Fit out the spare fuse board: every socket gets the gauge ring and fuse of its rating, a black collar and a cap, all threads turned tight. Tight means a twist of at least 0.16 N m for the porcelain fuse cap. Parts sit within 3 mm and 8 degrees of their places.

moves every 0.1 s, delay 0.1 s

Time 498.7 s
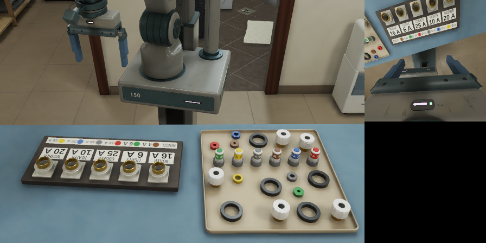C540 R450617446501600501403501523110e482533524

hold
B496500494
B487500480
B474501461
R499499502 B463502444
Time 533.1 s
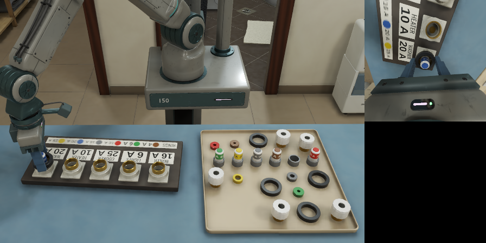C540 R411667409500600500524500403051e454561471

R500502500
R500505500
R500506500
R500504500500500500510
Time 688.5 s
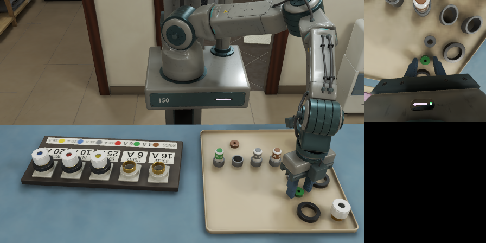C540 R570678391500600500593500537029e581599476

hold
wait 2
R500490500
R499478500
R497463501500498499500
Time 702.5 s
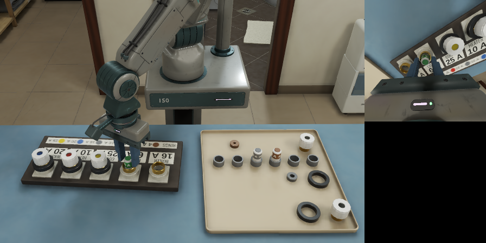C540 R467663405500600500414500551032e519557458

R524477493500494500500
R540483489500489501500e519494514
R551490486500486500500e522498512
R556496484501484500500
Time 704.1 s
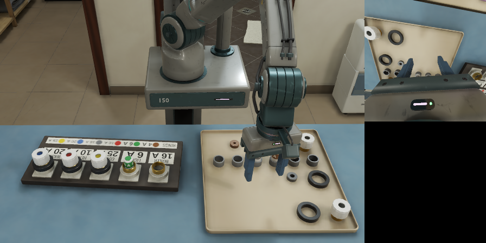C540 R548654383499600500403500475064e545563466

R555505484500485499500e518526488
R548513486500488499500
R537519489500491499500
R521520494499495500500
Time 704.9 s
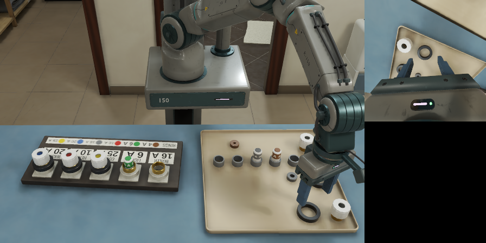C540 R572664376500600500411500455064e555578459

hold
R500509501
R501519502
R501529502
R500531500
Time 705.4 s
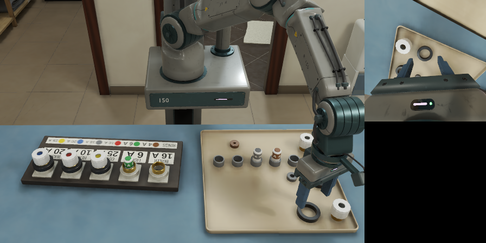C540 R573667376500600500411500455064e555579458

R499527500
R500518500
R500508500
hold
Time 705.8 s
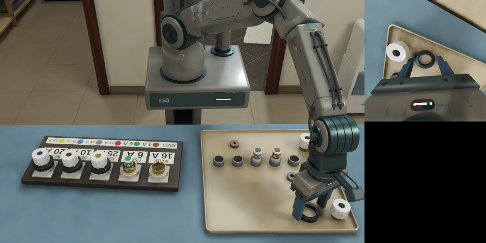C540 R573678377500600500411500455064e556584456

R500500500
R500500501500500500460
R500500500500500500460
R500499500500500500460
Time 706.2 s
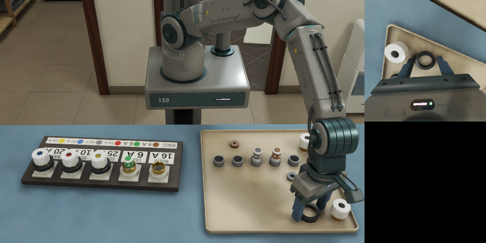C540 R573679377500600500411500455056e556584456

R500500500500500500490
R500500500500500499490
R499500500500500499490
R499499500500500500500
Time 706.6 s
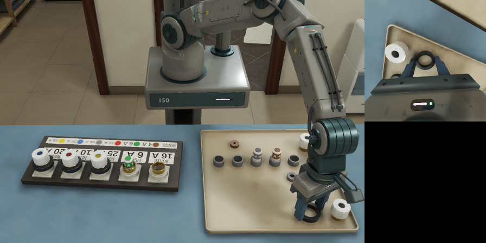C540 R573679377500600500411500455051e556584456

hold
hold
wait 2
R500491500e501498503
R500480500e500493505
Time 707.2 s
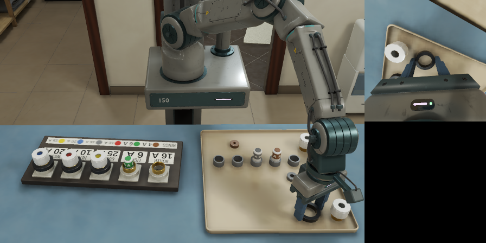C540 R572678377500600500411500455051e556584456

R499465501e496486507
R497455501e493481509
R488450503500498500500e489475511
R477452506501496500500e485471512
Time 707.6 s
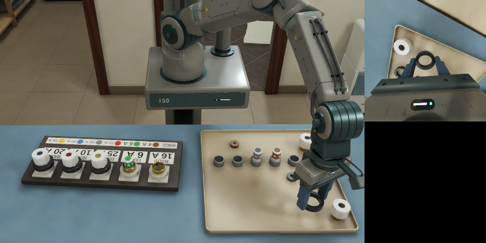C540 R572666377500600500411500455051e555579459

R463463510501494500500e480469513
R453474513501492500500e478469514
R448487515500491500500
R446494516500491501500
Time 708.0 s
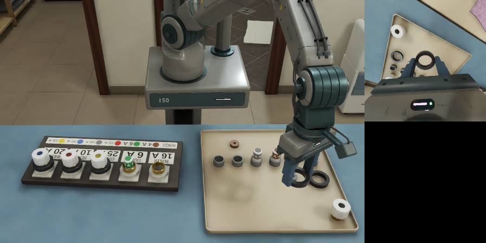C540 R559650380501600500415501448051e547566464

R444499515500491501500
R444500515500491501500
R444500515500491500500
R445500516501491500500e477486506
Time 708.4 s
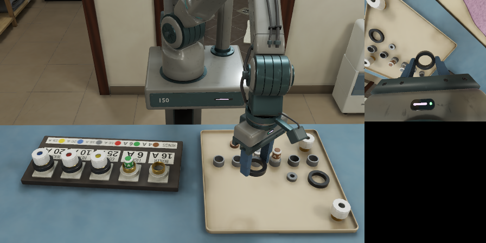C540 R537649386500600500422500437051e537557468

R445500515501491501500
R445500515500491501500
R445500516500491500500
R444500516500491500500
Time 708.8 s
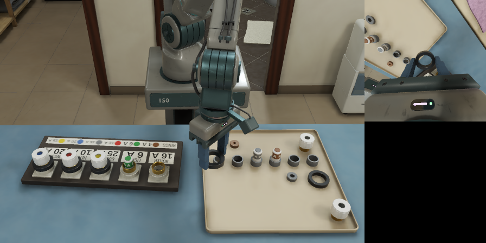C540 R514649392500600500431500428051e527551470

R445500515500491501500
R445500515500491501500e479495501
R444500516501491500500e479496500
R445501515500491500500e478498498
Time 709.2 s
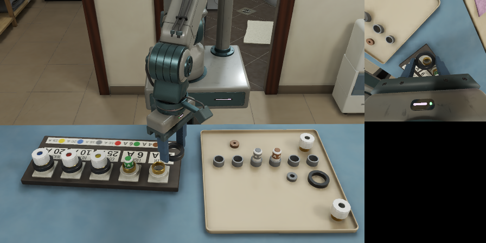C540 R492649398500600500441500419051e516547471

R448504514500491501500
R454507513500491501500
R469512509500492501500
R483516505500494500500
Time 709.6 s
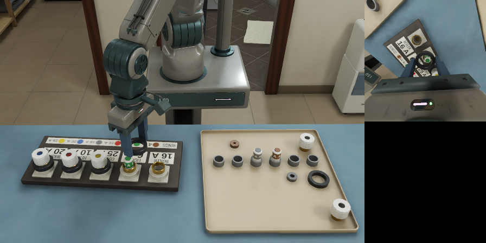C540 R471650404500600500452500412051e508547470

R495516501
R499514500
R500508500
hold
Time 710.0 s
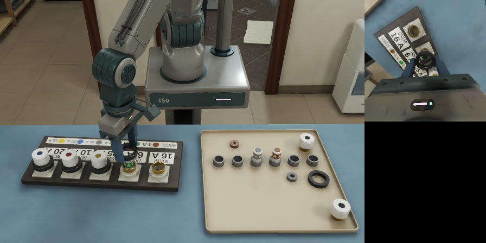C540 R466657405500600500457500410051e505549467

hold
R500505500497500502500
R501512501494500503500
R501516502492500504500
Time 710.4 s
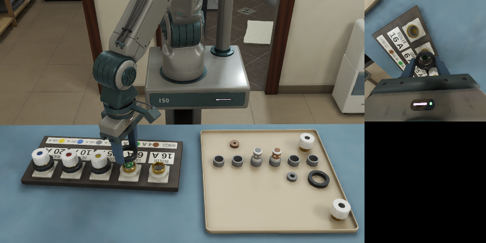C540 R466658405499600499457499410051e505549467

R501516502493500504500
R500514501495500502500
R500511500
R499507499
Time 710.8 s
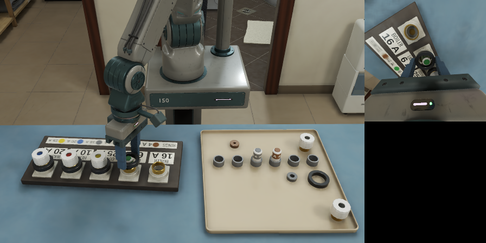C540 R467664405495599490457488410051e505548468

R499504498501500500500
R499502498504500499500
R499501499507500497500
R500501500507500496500
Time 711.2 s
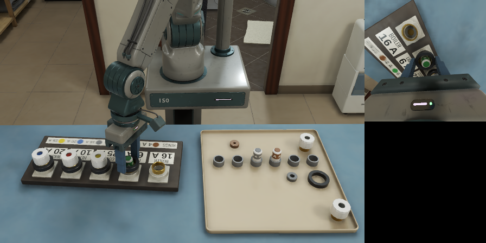C540 R466667405495599491457490410051e505550466

R500501501506500496500
R500501501504500498500
Re504504495
hold
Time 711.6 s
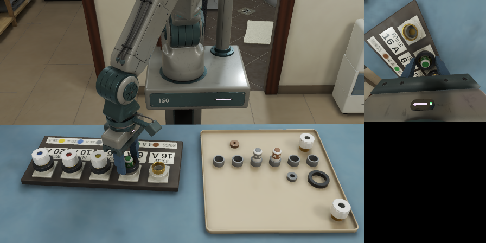C540 R466667405500600500457500410051e504552462

hold
R500502500
R500505499
R500505499
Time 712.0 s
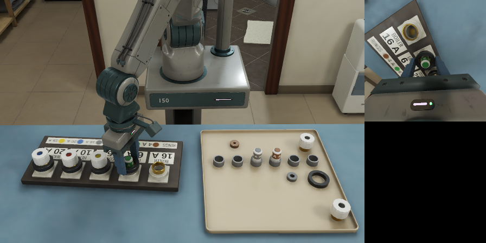C540 R466667405500600500457500410051e505553462

R500504500500500500510
R500502500
hold
hold
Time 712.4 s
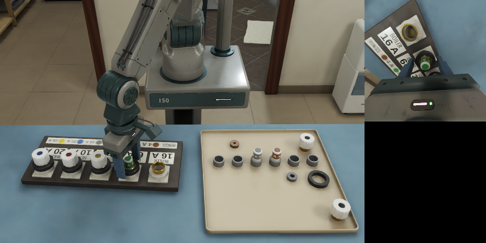C540 R466669405500600500457500410061e505553461

R500499500
R500491501
R501482501
R503472501
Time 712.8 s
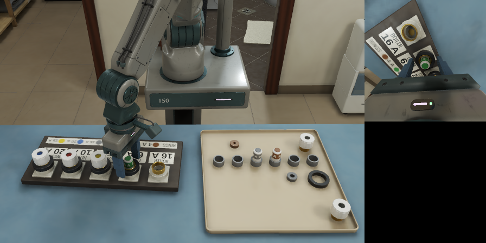C540 R466667405500600500457500410061e505553461

R508469501500500500490
R523474505500498500500
R539482509500496500500
R550490510500494500500
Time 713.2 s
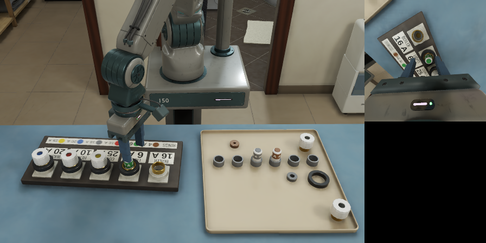C540 R472656406500600500458500409051e507548469

R554496510500492500500e518490521
R555499511501491500500e517492519
R556500512501491500500e515493519
R555500512500491499500e513495518
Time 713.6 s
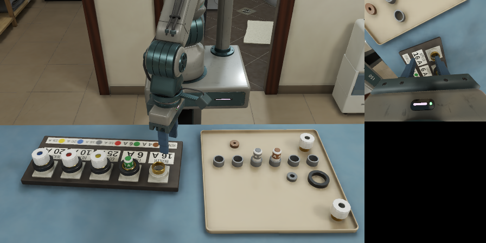C540 R494654411499600500469500405051e514543478

R555500511500491499500
R555500511500491500500
R555500511500491500500
R556500511500491499500
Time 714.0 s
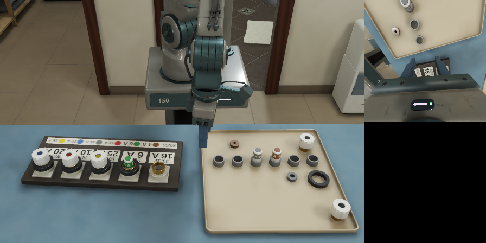C540 R517654416499600500481500402051e519541485

R555500511500491499500
R556500511500491500500
R556499511500491500500
R555500511500490500500e519504505
